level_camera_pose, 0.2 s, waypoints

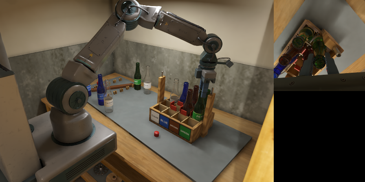R 298 402 795, -1 100 0, -1 0 -100, 27. Base. Camera 1477, 0 44 90, 100 0 0
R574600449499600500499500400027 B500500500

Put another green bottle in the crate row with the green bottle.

R574605449500600501499501400017
